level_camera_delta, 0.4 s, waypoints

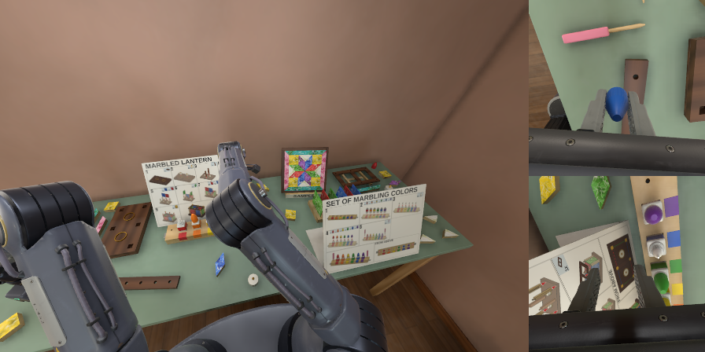R -119 551 521, -4 98 19, 5 19 -98, 40. L -606 625 173, 0 100 1, 3 -1 100, 24. Base. Camera 733, 0 67 74, 100 0 0

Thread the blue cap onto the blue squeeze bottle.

R501500500500500500500 L502499500500500500494 B499453500
